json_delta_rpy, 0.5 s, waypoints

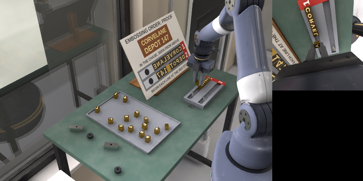R 293 -394 72, 1 0 -100, -94 35 0, 19. Base. Camera 212 780 874, 25 -76 -60, -95 -30 -2

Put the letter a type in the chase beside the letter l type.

{"arm": {"position": {"x": -5.1, "y": -6.9, "z": -20.1}, "rotation": {"roll": -0.6, "pitch": 0.3, "yaw": -0.5}, "grip": 0.13}, "base": {"forward": -0.1, "left": 0.0, "turn_left": 0.0}}
